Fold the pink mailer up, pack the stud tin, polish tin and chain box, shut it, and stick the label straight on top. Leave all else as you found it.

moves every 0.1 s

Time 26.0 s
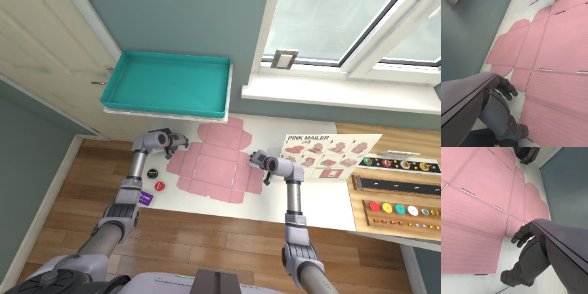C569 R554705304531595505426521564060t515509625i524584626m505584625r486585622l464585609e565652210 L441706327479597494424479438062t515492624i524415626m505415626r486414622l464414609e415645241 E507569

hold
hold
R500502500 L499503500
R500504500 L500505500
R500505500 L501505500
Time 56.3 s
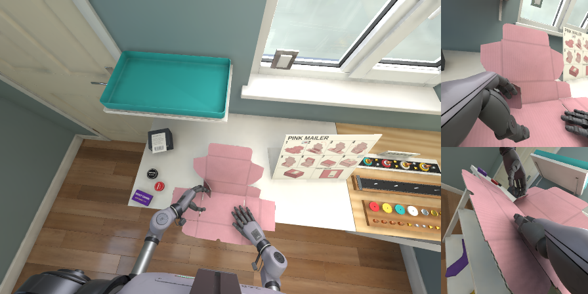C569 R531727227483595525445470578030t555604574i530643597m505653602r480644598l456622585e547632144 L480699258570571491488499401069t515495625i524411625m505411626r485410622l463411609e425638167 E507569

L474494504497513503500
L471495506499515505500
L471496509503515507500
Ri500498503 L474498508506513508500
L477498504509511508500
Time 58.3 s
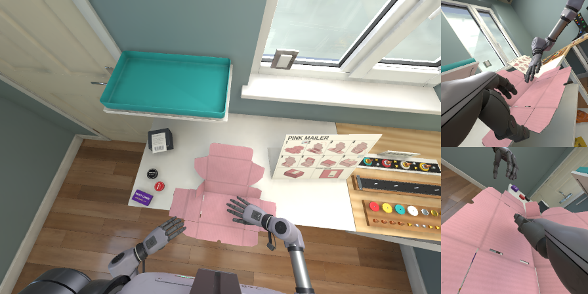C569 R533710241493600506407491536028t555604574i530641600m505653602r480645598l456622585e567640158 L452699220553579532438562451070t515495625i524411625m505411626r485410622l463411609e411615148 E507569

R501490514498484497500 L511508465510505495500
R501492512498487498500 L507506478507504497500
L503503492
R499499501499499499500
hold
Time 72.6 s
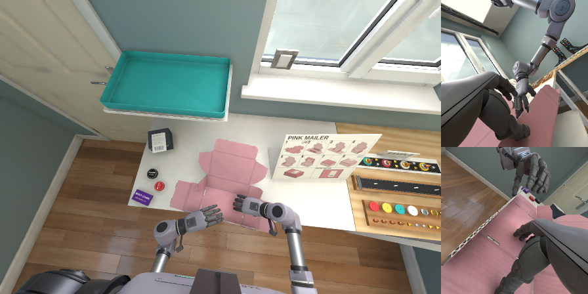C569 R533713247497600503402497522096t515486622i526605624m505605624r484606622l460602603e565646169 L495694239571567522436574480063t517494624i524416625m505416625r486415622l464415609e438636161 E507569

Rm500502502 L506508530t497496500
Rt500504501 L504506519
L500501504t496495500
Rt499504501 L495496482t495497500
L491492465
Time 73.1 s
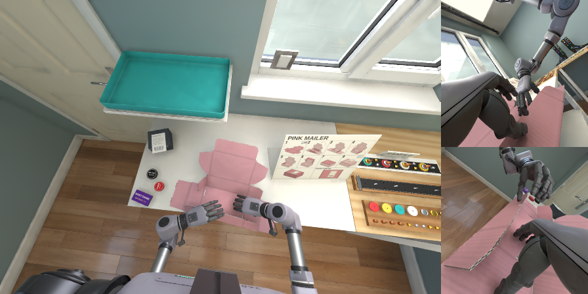C569 R534713247497600503402496522096t516486622i526605624m505606625r484606622l460602603e565646168 L495694240570567522436574480057t514488624i524416625m505416625r486415622l464415609e438638165 E507569

Rm500502501 L485500459
Rt499505501 L479509462t499501500
Rt499505502 L470514474t500502500
L461516484t502502500
L456517491
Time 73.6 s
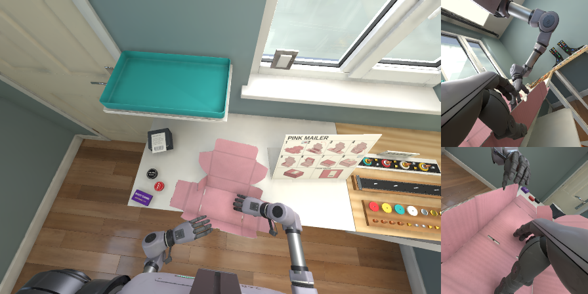C569 R534713247497600503403496522096t516487623i526605624m505606625r484606622l460602603e565646169 L482699226571567522436574480059t513490624i524416625m505416625r486415622l464415609e428632158 E507569

Rt498505501 L458516494500500500500t502501500
L474510497
hold
L499500500
Rt498506502
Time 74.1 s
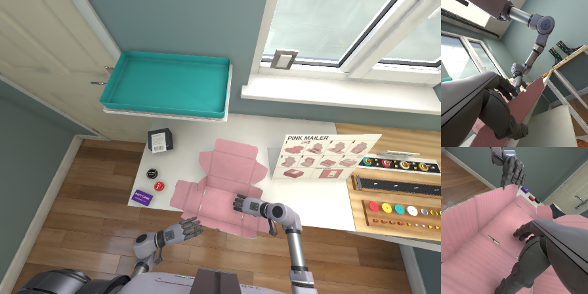C569 R534713247497600503403496522096t515487622i526605624m505607625r484606622l460602603e565646169 L471704224571567522436574480059t515490624i524416625m505416625r486415622l464415609e421632160 E507569

hold
hold
Rt499506501
R500508499 L500500499
R500505499 L500500497500499500500
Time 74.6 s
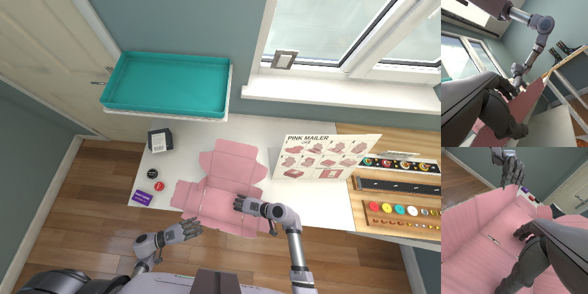C569 R534713247497600503403497522096t515488623i526605624m505607625r484606622l460602603e566646168 L471704224571567523436574480059t515490624i524416625m505416625r486415622l464415609e421632160 E507569

R499504499499499499500 L500500496500498500500
R498504499499498499500t499506501 L498500495500497500500
R498504499499497499500t499506501 L496500494500496500500
R498504499499495499500m500501500 L495500491500496500500
R498504499500494499500t499502500 L495500489500495500500
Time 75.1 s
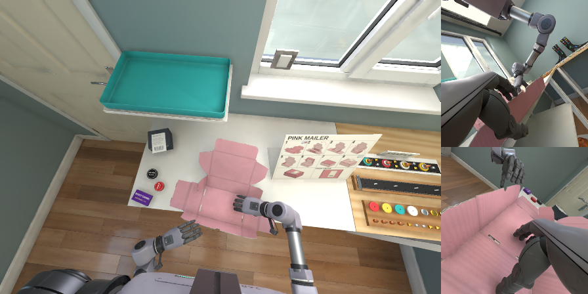C569 R534713248498600502402497517096t515492623i526605624m505608626r484606622l460602603e565646170 L470703220569567527438575476059t515490624i524416625m505416625r486415622l464415609e422629157 E507569

R498504499500493499500 L494500488500494501500
R497504498499493500500m500499500 L494500487500494501500
R498504499499494500500 L495500489500495500500
R498504499500495500500 L496501492500496500500
R498504500500496500500t498503501 L496501496
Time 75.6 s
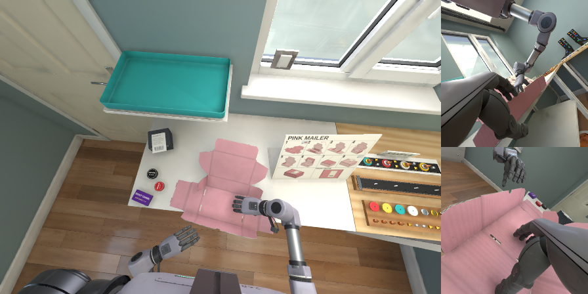C569 R533713247498600502400498508096t516490623i526605624m505608625r484606622l460602603e565647172 L467704215566567533440574470059t515490624i524416625m505416625r486415622l464415609e423625152 E507569

Rm500498500 L497500499
hold
R500505499
R500508499t498503500
R500509499
Rt497504500m500499501
hold
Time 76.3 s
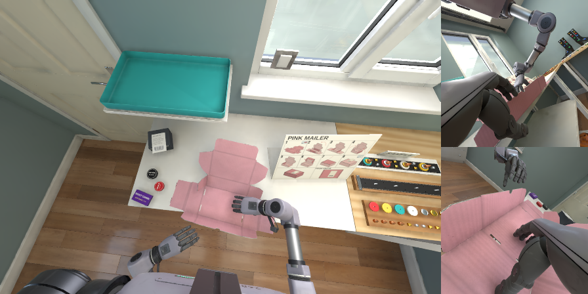C569 R533713247498600502400498507096t516489622i526605624m505607624r484606622l460602603e564648172 L467704215566567533440574470059t515490624i524416625m505416625r486415622l464415609e423625152 E507569

Rm500498502
hold
hold
hold
hold
hold
Rm500497502
Rt496504501
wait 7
Rm500498501
hold
hold
hold
Rt496504500
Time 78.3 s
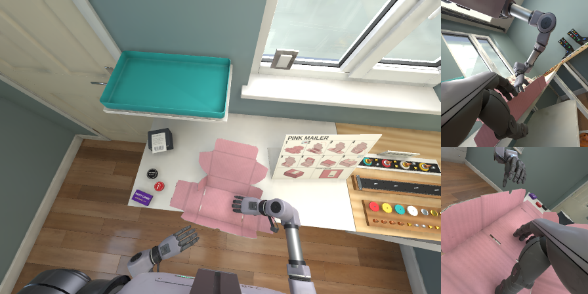C569 R533713247497600502400497508096t516489622i526605624m505607625r484606622l460602603e564648172 L467704215566567533440574470059t515490624i524416625m505416625r486415622l464415609e423625152 E507569

Rt496505501
Rt495504500
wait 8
R501506498500499502500 L500495515499505503500
R502502497500501505500 L500490530497510506500
R503499498500502508500 L500490537497511508500
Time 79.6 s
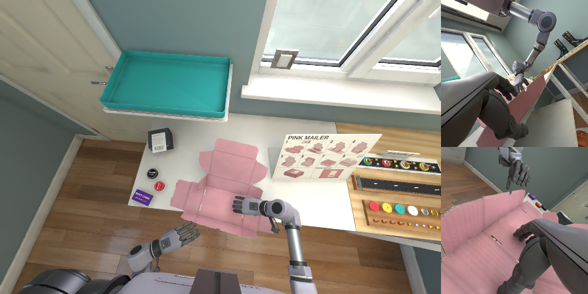C569 R533712247495600502401495509096t512490622i526605624m505605626r484606622l460602603e566647171 L467702222565571527434571473059t515490624i524416625m505416625r486415622l464415609e419626155 E507569

R503497498501502509500t499503501m500501499 L502494532497510508500
R502498498t501502501m500502499 L502502525498506507500
Rt503501501 L501509519498502505500
L501514512499500503500
Rt504501500 L502516507
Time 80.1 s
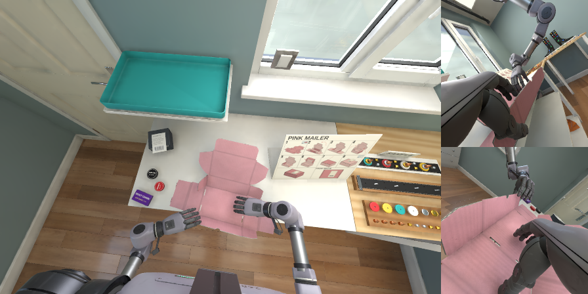C569 R534711246488599503401488511096t512491623i526605624m505606625r484606622l460602603e568646170 L468704234559579518424561477059t515490624i524416625m505416625r486415622l464415609e415632163 E507569

Rt504501500 L501510499500499500500
Rt504501500 L500504493500498500500
Rt504500501 L500502489500497500500
L502501487500495500500
L503500485500495500500
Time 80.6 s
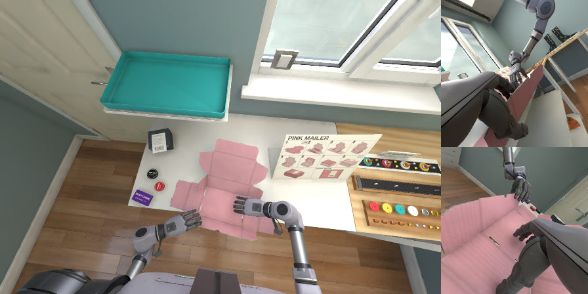C569 R534711246488599503401488510096t515491623i526605624m505606625r484606622l460602603e569646170 L468707231558579521426561474060t515490624i524416625m505416625r486415622l464415609e418631161 E507569

Rt503501500 L503500483500495500500
L503500485500495500500
L504500486500495500500
Rt501502501 L503500490500496500500
L502501493
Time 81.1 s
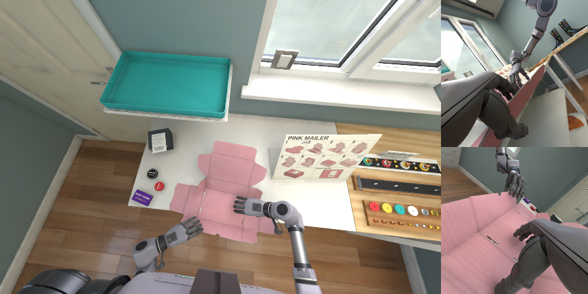C569 R534711246488599503401488510096t517491623i526605624m505606625r484606622l460602603e568646170 L470707223556579526428561467060t515490624i524416625m505416625r486415622l464415609e423626154 E507569

Rt500502501 L500501497500499500500
L500500499
Rt499501500 L500500499
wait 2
R500502500500500501500t499501500
hold
Rt498501500
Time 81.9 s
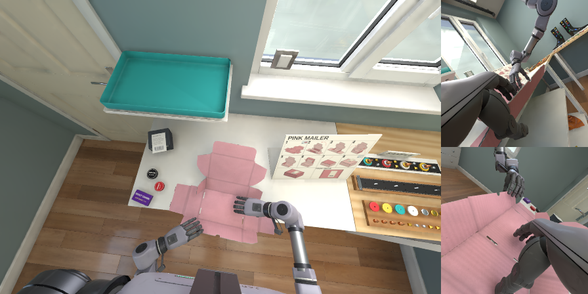C569 R534711246488599503401488511096t516491623i526605624m505606625r484606622l460602603e568646170 L470707222556579526429561466060t515490624i524416625m505416625r486415622l464415609e423626153 E507569

hold
hold
hold
Rt498501500
hold
hold
hold
hold
Rt497501500
hold
hold
hold
hold
hold
hold
hold
Li500501500
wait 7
R498502500500499495500 L498501509499501503500
R497503500499499489500t497501500 L495503518498501505500
R496502502499500487500t500498500 L494507520497499506500
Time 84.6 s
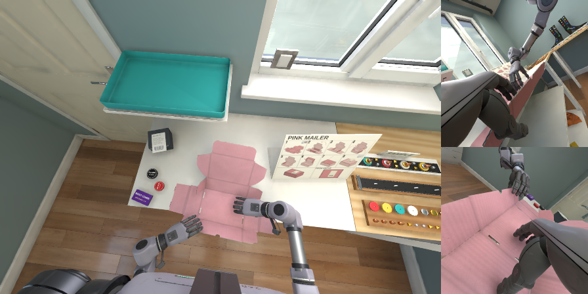C569 R533712246497600502401497510096t513492623i526605624m505606625r484606622l460602603e566647170 L469708226553581524426558466059t515490624i524416625m505416625r486415622l464415609e422627155 E507569

R497500501499500488500t501496500 L497512516497496507500i500499500
R499500499499500492500t502496500 L499516512496492507500
L499517509496490507500
L500511502498492505500
L501504496500495502500
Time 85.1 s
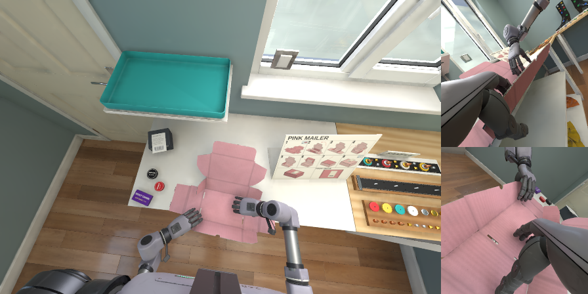C569 R533711246508600501401507510096t515488623i526605624m505607625r484606622l460602603e562647170 L468715232540588525425547453060t515490624i524416625m505416625r486415622l464415609e425629156 E507569

L502500492500495500500
L503500490500495500500
L505500489500494500500
Rm500499501 L504500489500494500500i500501500
L504500491500496500500
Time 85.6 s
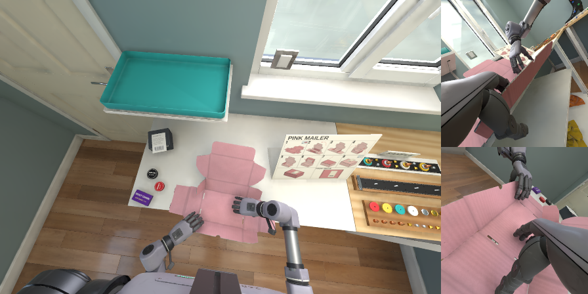C569 R533712246507600501401507510096t515488623i526605624m505607625r484606622l460602603e562647170 L469715228537588529431547446060t515490624i524414625m505416625r486415622l464415609e431626151 E507569

L503500494500498501500i500502500
Rm500499502 L501500497
L500501498500500500500i500503500
L500501499
hold
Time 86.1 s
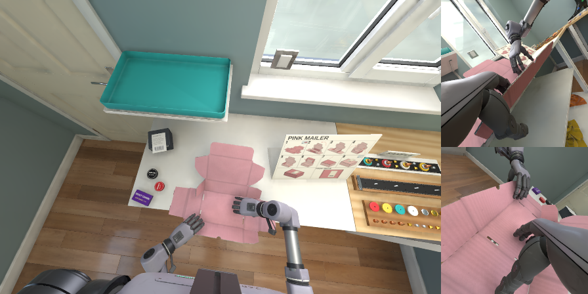C569 R533711246507600501401507510096t515488623i526605624m505607626r484606622l460602603e562647170 L470715226536588530432547444060t515490624i524414625m505416625r486415622l464415609e433625150 E507569

L500500499i500504500
L501500497500498500500
L503500494500497500500
L504501491500496500500
R501504501m500499500 L504501491500496501500
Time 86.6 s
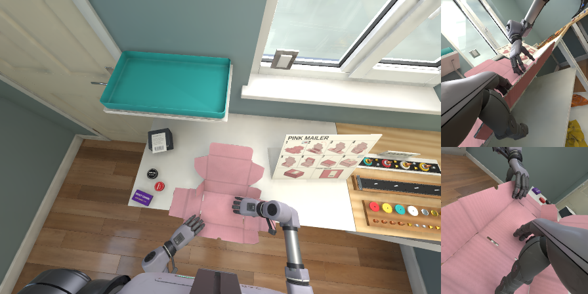C569 R533711246507600501401507510096t515488623i526605624m505607626r484606622l460602603e562647170 L471715224535588532434547441060t515490624i524415625m505416625r486415622l464415609e436623148 E507569

R502507501500500501500
R503509501500500504500 L501500499500500500500i500504500
R503510501500500505500 L498498502500502499500
R503510502500500504500m500498501 L496496504500505499500
R502508502500500501500 L494493507501508499500
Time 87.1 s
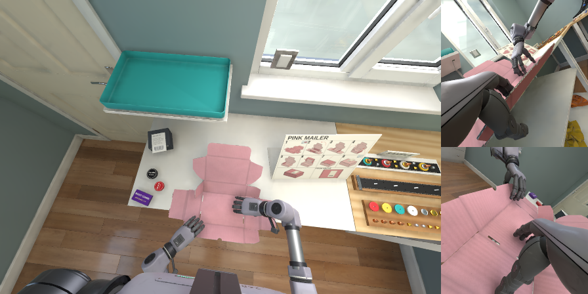C569 R533713246497600502400497509096t515487623i526605624m505608625r484606622l460602603e565647171 L471714224536588531434548442059t515490624i524418625m505416625r486415622l464415609e435623148 E507569

L494489508503509497500
Rm500497501 L496481501505510493500i500498500
Rm500497502 L497476492506510490500i500497500
Rt499501500m500496502 L497477485507508489500
L497480483507507489500
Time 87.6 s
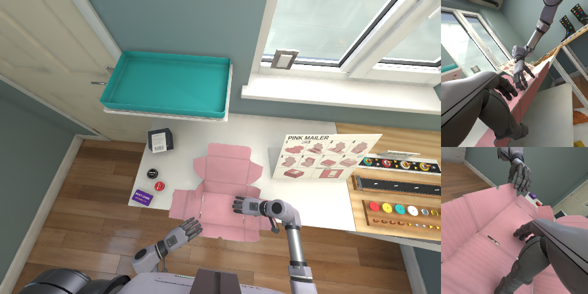C569 R533713247497600502400497508096t516487623i526605624m505608625r484606622l460602603e565647172 L470705223550581531431559458059t515490624i524417625m505416625r486415622l464415609e425622149 E507569

Rt498502500m500496502 L496488483506504491500
Rm500495502 L495495485504501493500
L498499492502500496500
Rt498503501
Rm500494502 L500500501
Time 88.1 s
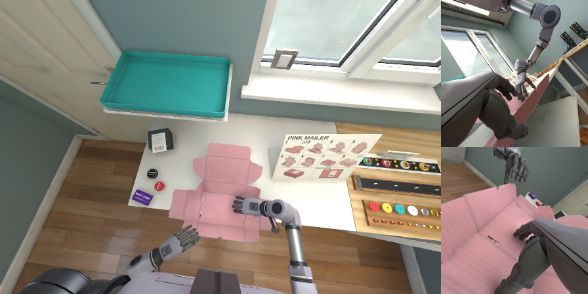C569 R533713247497600502400497509096t516487622i526605624m505608625r484606622l460602603e565647172 L469700216562571535438571466059t515490624i524416625m505416625r486415622l464415609e424621148 E507569

hold
Rt498503501
Rm500494502
Rt498504500m500493502 L500500501
hold
Rt498505501
Rt498507502 L500500501
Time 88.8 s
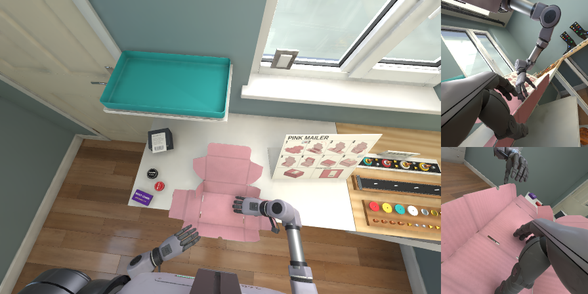C569 R533713246497600502400497509096t515487622i526605624m505608625r484606622l460602603e565647172 L469700216562571534438570466059t515490624i524416625m505416625r486415622l464415609e424621148 E507569

Rm500492502
Rt498508502m500492502
hold
Rt498506501m500491502
Rt498505501
hold
Rm500490502
hold
Rm500489502
hold
hold
Rm500488502
hold
hold
hold
Rm500487502
hold
hold
hold
hold
Rm500486502
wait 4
Rm500486503
Rm500485503
hold
hold
hold
Rm500485502
hold
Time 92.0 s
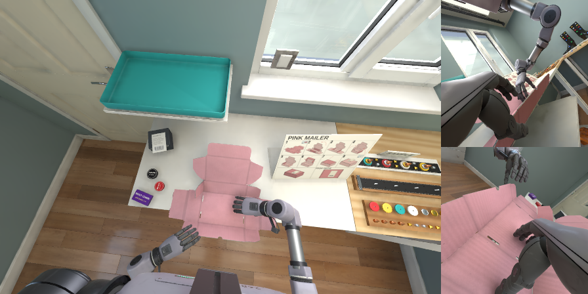C569 R533713247497600502400497509096t515487622i526605624m505607625r484606622l460602603e565647172 L469700216562571534438570466059t515490624i524416625m505416625r486415622l464415609e424621148 E507569

R501508499 L507500501500501499500
R501509498500501498500 L515501503500502498500
R501509497500501497500 L524502505501504498500
R500510496499501497500 L530503505501505498500
L533501506501504497500
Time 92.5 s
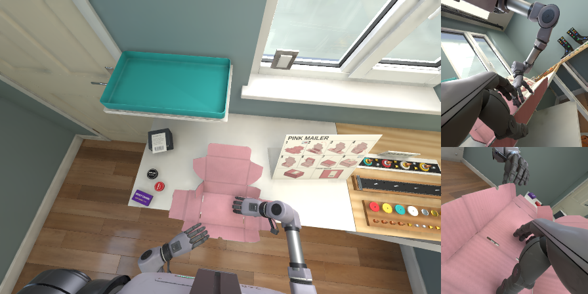C569 R533713246497600503401497510096t513488623i526605624m505605625r484606622l460602603e565647170 L480701218566568532438573470059t515490624i524416625m505416625r486415622l464415609e431625150 E507569

L533497506501503498500
Rt501504500 L530491508
L527486511500501499500
Rt502504500m500487502 L520484518
Rt502504501 L511485525
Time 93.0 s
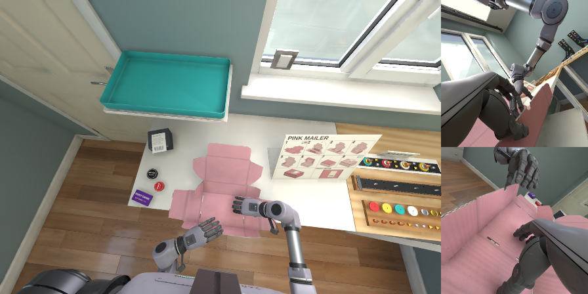C569 R533713246497600503401497510096t513488622i526605624m505606625r484606622l460602603e565647170 L495695226568567530439574472061t516492624i524416625m505416625r486415622l464415609e442627151 E507569

Rt503504501 L507492530500500500500
Rm500488502 L505500532t499498500
Rt504505502m500489503 L503505529t498497500
L502507522
L501505513t497496500
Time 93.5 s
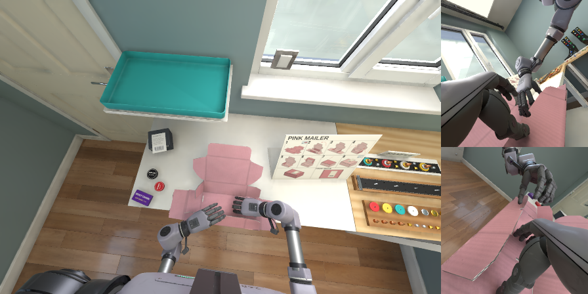C569 R533713246497600503401497510096t514488622i526605624m505605625r484606622l460602603e565647170 L497696240568567530439574472060t517491624i524416625m505416625r486415622l464415609e443634159 E507569

R502510496t504504501 L500502504t496497500
Rm500490503 L498497485
Rt505504501 L496492467
L492498458t497500499
Rm500490502 L488507458
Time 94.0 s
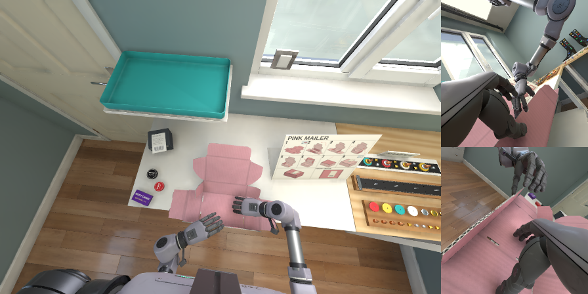C569 R533713246497600503400497509096t514489622i526605624m505605626r484606622l460602603e565647170 L494695227567567531439574472057t513488624i524416625m505416625r486415622l464415609e443629153 E507569

L477513470t499501500
Rt505503501 L466514481t501502500
Rm500490502 L458514493t502502500
Rm500491502 L459514500t502501500
L472509502
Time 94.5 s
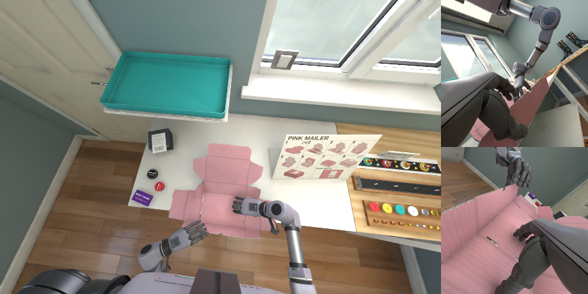C569 R533713246497600503400497509096t515488622i526605624m505605625r484606622l460602603e565647170 L476702221568567531439574473059t514490624i524416625m505416625r486415622l464415609e429628153 E507569

L489504501
Rm500492502 L499501499
Rm500493502
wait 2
L500500498
Rm500493502 L500500497
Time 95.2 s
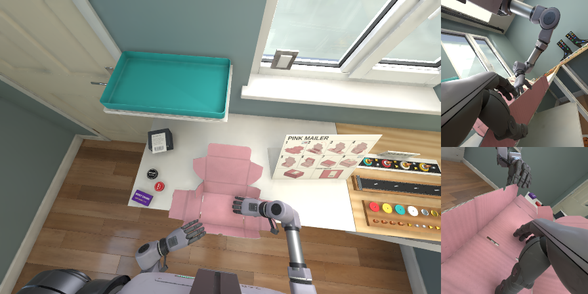C569 R533713246497600503400497509096t516489622i526605624m505605625r484606622l460602603e565647170 L475702221568567531439574472059t515490624i524416625m505416625r486415622l464415609e426628154 E507569

hold
hold
Rm500494502
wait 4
Rm500494502
Rm500495502
hold
Rt503503500
hold
Rt503503501
hold
